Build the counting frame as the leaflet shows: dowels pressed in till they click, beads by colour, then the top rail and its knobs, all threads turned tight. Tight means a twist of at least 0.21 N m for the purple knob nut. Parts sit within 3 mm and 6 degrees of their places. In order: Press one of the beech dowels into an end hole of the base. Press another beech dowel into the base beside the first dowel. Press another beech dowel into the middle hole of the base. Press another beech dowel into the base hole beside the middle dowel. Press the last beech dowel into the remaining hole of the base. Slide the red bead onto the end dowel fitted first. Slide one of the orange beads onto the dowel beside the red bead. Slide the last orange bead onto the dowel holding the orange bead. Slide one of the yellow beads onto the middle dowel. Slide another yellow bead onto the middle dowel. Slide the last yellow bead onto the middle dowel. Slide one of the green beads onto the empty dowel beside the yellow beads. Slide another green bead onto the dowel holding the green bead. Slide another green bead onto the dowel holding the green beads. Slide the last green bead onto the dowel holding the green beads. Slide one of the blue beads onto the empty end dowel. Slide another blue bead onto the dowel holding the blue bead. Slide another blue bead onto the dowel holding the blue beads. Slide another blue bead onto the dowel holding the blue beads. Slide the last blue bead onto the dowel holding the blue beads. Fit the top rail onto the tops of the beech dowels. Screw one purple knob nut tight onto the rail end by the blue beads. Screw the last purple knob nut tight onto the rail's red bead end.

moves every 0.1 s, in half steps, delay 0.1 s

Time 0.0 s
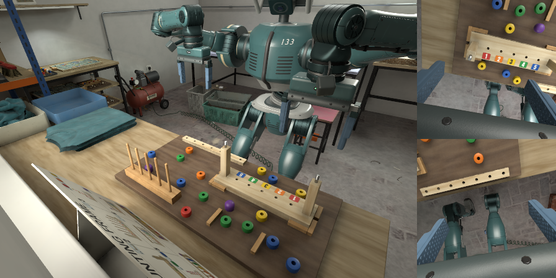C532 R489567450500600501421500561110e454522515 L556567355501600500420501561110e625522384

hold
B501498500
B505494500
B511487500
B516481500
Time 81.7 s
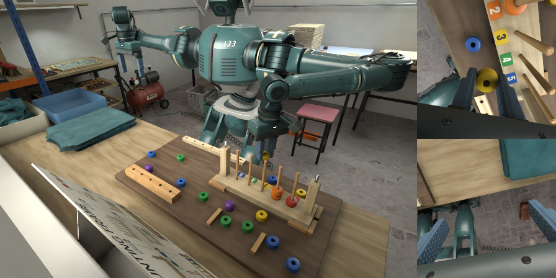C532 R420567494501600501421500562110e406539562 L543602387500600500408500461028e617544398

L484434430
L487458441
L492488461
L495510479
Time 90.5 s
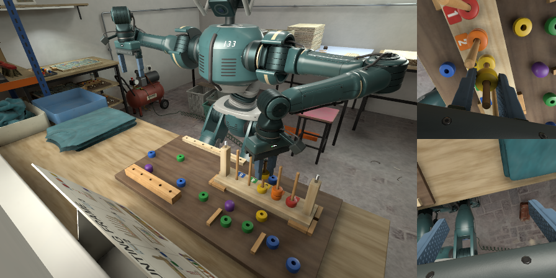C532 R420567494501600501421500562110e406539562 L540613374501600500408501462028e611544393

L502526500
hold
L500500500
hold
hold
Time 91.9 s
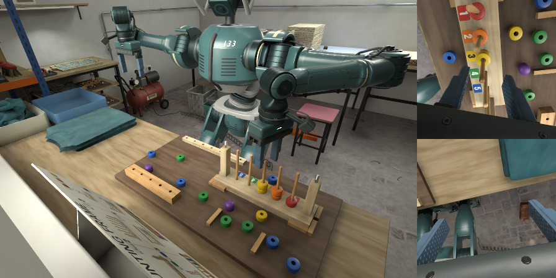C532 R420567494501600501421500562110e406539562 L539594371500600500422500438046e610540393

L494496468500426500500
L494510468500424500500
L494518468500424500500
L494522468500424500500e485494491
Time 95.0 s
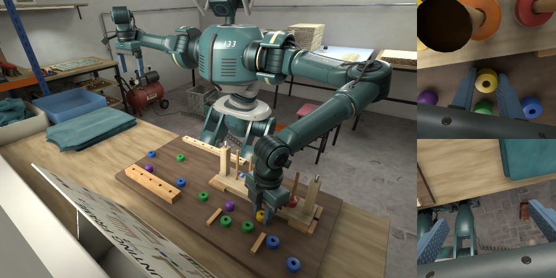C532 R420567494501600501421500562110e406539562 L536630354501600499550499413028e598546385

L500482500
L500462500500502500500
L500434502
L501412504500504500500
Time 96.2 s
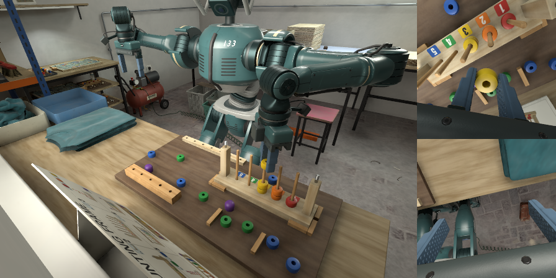C532 R420567494501600501421500562110e406539562 L538594366501600499511499401028e608539392

L506500542502536500500
L505500528502524500500
L501500512500512500500
L501502504500504500500
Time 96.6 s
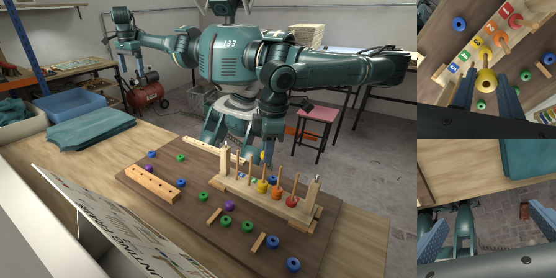C532 R420567494501600501421500562110e406539562 L540593374501600500488500401028e612540394

hold
L500500500
L500500500
L500508500
L500516500
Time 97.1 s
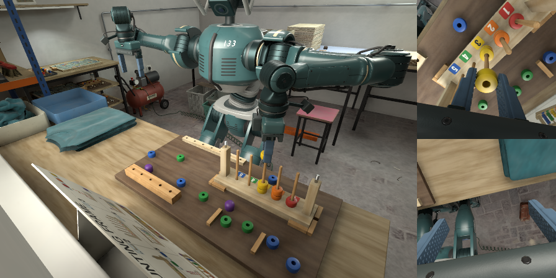C532 R420567494501600501421500562110e406539562 L540594374501600500487500401028e612541394

L500522500
L500526498
L502536500
L500544500
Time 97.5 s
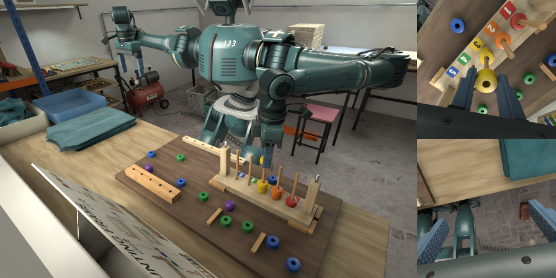C532 R420567494501600501421500562110e406539562 L540600374501600500487500401028e612542394

L500552500
L500558500
L500554500
L500544500500500500511
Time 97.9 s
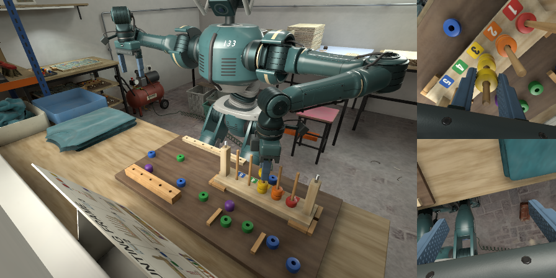C532 R420567494501600501421500562110e406539562 L540611374501600500487500401028e611544393

L500524500
hold
hold
hold
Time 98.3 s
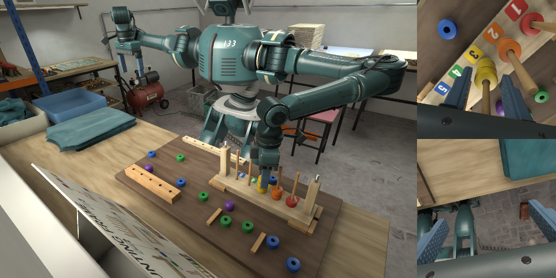C532 R420567494501600501421500562110e406539562 L540615374501600500487500401039e611545393

hold
L500482500500500500507
L500460500
L499432496
L498410492500502500500e499478502
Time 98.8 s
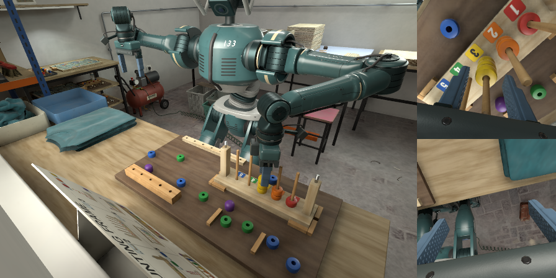C532 R420567494501600501421500562110e406539562 L540609374501600500487500401046e611544394

L492408485e493470498
L488420478500504500500e481474490
L483452467500504500500
L479490458500506500500
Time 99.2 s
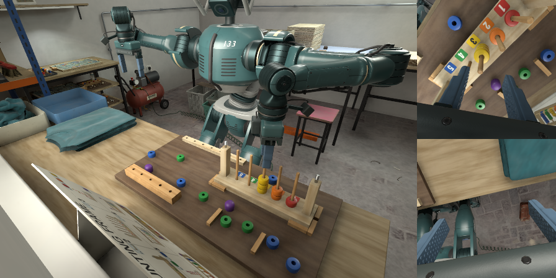C532 R420567494501600501421500562110e406539562 L538591370500600500485500401046e609538392

L473532449500506500500
L469564442500508500500
L468588440500508500500
L468596440500508500500
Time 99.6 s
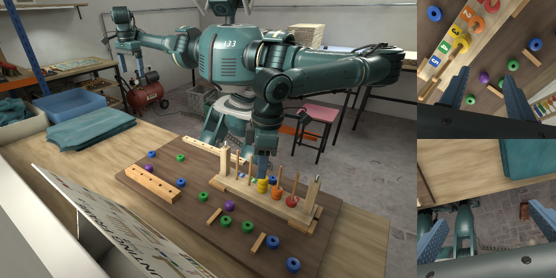C532 R420567494501600501421500562110e406539562 L532599359501600500480500402046e600539387

L471596443500508500500
L473588449498506500500
L479566460498504500500e457516484
L487542474498504500500e468508489
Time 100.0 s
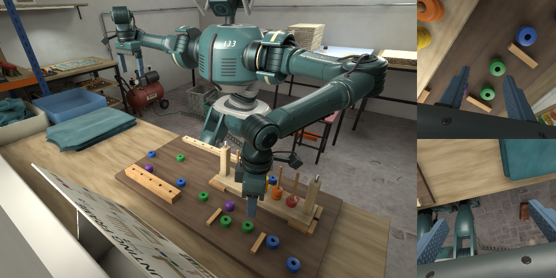C532 R420567494501600501421500562110e406539562 L527618348501600500475501403046e589544382

L493520487
hold
hold
L500500500
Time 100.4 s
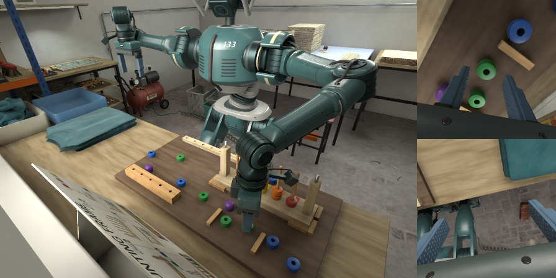C532 R420567494501600501421500562110e406539562 L525622345501600500474500404046e587544381

L500504500
L502516500
L502528500
L502532500
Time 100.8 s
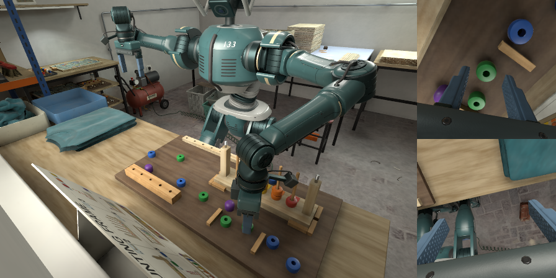C532 R420567494501600501421500562110e406539562 L526624345501600500474500403046e586545381

L500530500500500502491
L500520500
L500510500
hold
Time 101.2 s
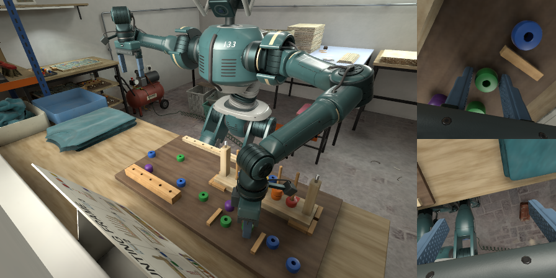C532 R420567494501600501421500562110e406539562 L526630345500600500474500404037e586547381

hold
L500500500500500498488
hold
hold
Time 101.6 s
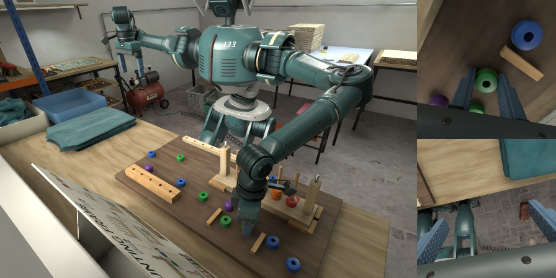C532 R420567494501600501421500562110e406539562 L526630345501600500474500404029e585547381

hold
L500500500500500502494
hold
hold
L500480500
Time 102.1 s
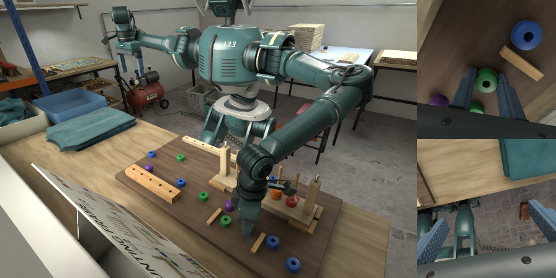C532 R420567494501600501421500562110e406539562 L526630345500600500474500404029e586547381

L501456504
L504426517
L507408537500504498500
L511402561500508498500
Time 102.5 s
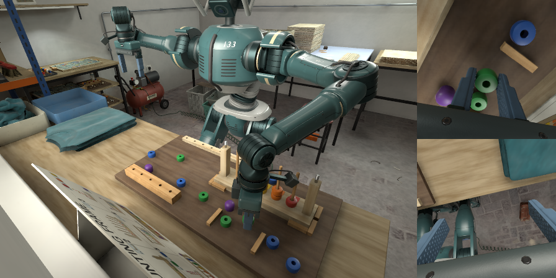C532 R420567494501600501421500562110e406539562 L526618347500600500474500404029e591543383

L514406579500508500500e549466523
L515414591502510500500e547474523
L516424597502510500500e545484524
L515442593502510500500
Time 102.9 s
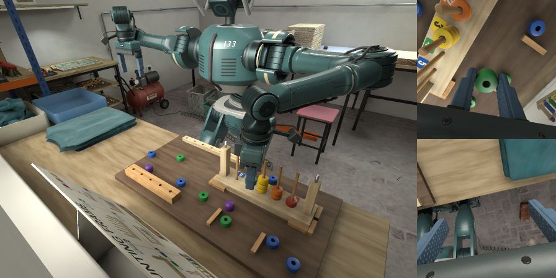C532 R420567494501600501421500562110e406539562 L528601362500600499468499405029e599538386

L515460583502508500500
L508486558502506500500
L504508534
L502512514502502500500
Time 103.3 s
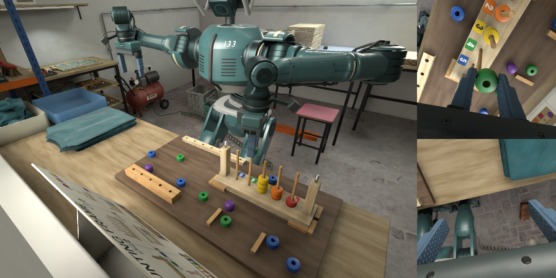C532 R420567494501600501421500562110e406539562 L531592379500600499462499407029e605538390

hold
hold
hold
L500510500
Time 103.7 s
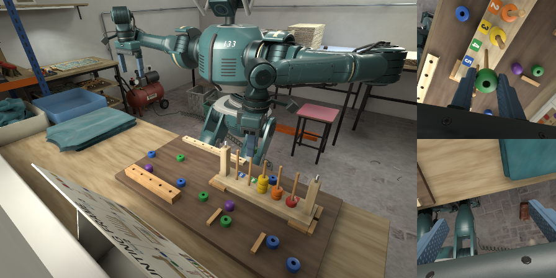C532 R420567494501600501421500562110e406539562 L531593380500600500462500408029e605538390

L500518500
L500526500
L500530500
L500536500
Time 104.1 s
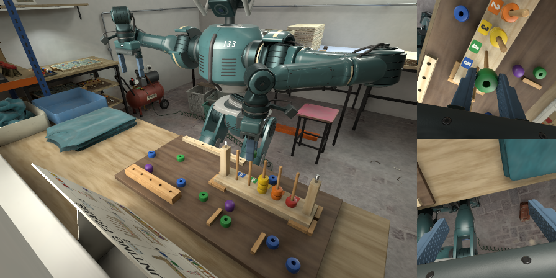C532 R420567494501600501421500562110e406539562 L531599380500600500462500408029e605539390

L500544500
L500556500
L500564500
L500558500
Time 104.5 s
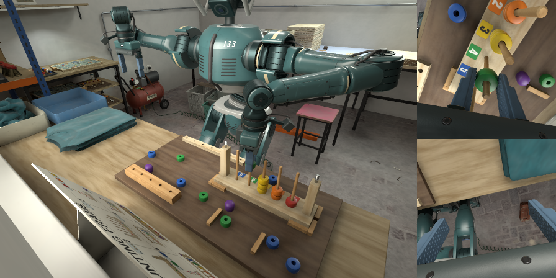C532 R420567494501600501421500562110e406539562 L531610380500600500462500408029e604542389

L500546500500500500510e488504495
L502526500
hold
L500500500
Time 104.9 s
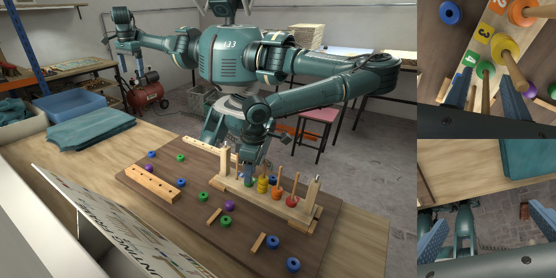C532 R420567494501600501421500562110e406539562 L531616380500600500462500408039e603543388

hold
hold
L500482500500500500507
L500458500
L496426499
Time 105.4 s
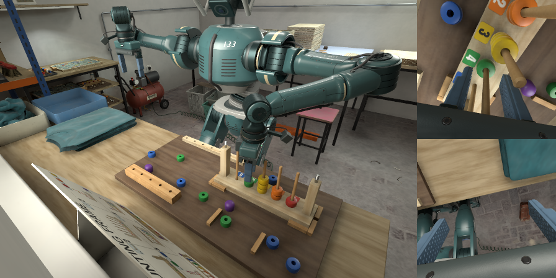C532 R420567494501600501421500562110e406539562 L531612380500600500462500408039e604542389

L491406498500500498500
L483402496
L471414493
L461446491500500500500
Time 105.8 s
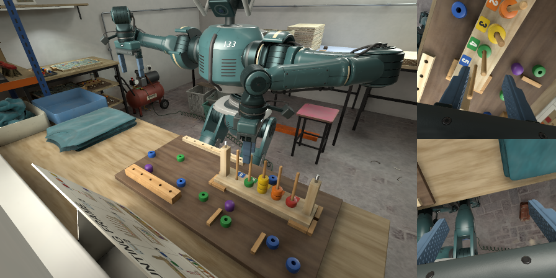C532 R420567494501600501421500562110e406539562 L527593379501600500462500408046e602537388

L450486488e449476480
L439530487
L430564483
L428588483
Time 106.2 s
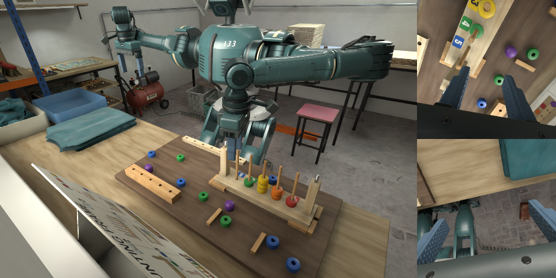C532 R420567494501600501421500562110e406539562 L517594377501600500462500408046e593534384

L428598483
L430596485
L436588485e429530487
L452568490e445522493
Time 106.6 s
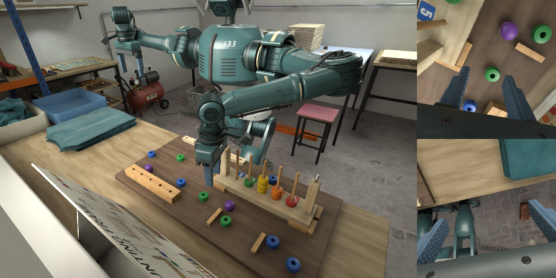C532 R420567494501600501421500562110e406539562 L502614373501600500462500408046e576539379

L469546491
L484522496
hold
hold
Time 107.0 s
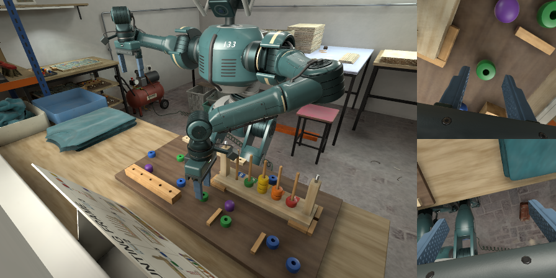C532 R420567494501600501421500562110e406539562 L496622372501600499462500408046e567543378

hold
L502516500
L502530500
L500534500
L498528500500500502491
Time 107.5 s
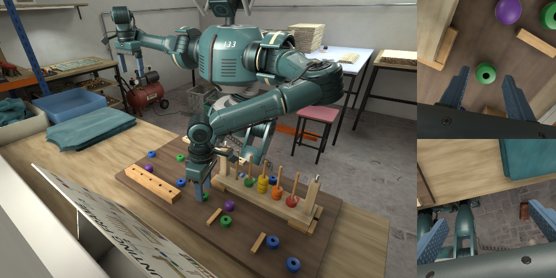C532 R420567494501600501421500562110e406539562 L496626372501600499462500408046e566546378

L500520500
L500510500
L500504500
hold
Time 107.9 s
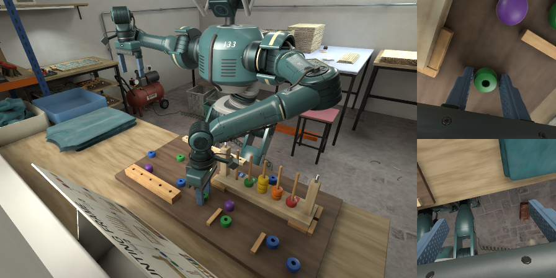C532 R420567494501600501421500562110e406539562 L496630372500600499462499408037e566547378

hold
L500500500500500500488
hold
hold
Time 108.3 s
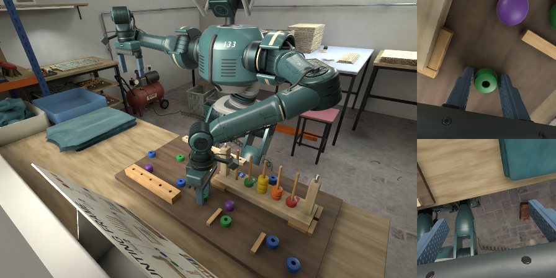C532 R420567494501600501421500562110e406539562 L496630372500600499462499408029e566547378

hold
hold
L500500500500500500495
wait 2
L502480501
L509456502
L526426506
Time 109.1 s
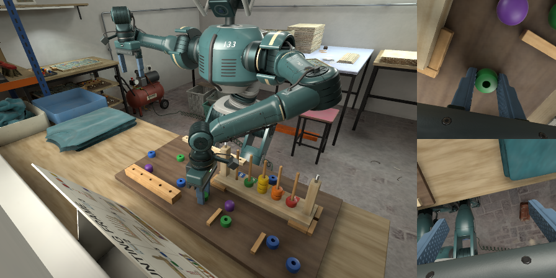C532 R420567494501600501421500562110e406539562 L497627372500600499461499408029e567545378

L548408510
L568400516
L581402519e588464521
L590408521e596470529
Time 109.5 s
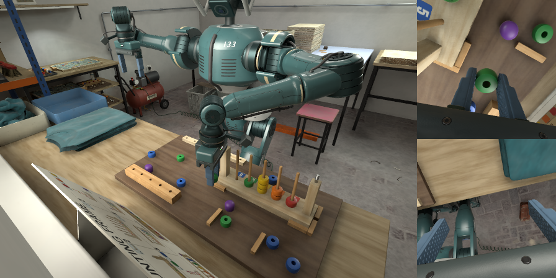C532 R420567494501600501421500562110e406539562 L505610374500600499462499408029e579539380

L592418522e596480536
L585438520e581498535
L572462517
L548492510
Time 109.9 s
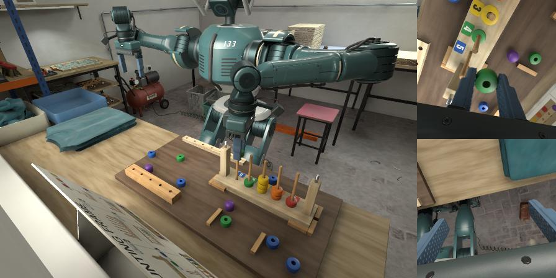C532 R420567494501600501421500562110e406539562 L526592379499600499462499408029e602536389

L526514506
L511516501
L502508500
hold
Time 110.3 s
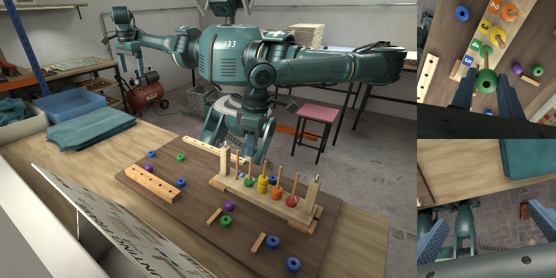C532 R420567494501600501421500562110e406539562 L531594380500600500462500408029e605538390

hold
L500508500
L500516500
L500524500
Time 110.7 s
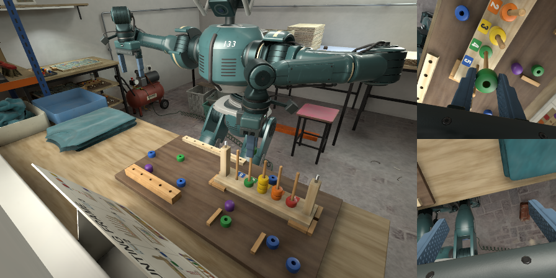C532 R420567494501600501421500562110e406539562 L531594380500600500462500408029e605538390

L500530500
L500538500
L500546500
L500556500
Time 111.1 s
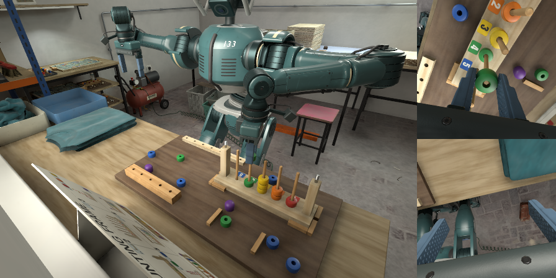C532 R420567494501600501421500562110e406539562 L531601380500600500462500408029e605540390

L502562500
L502558500
L500546500500500498510e492504494
L500526500e495498495
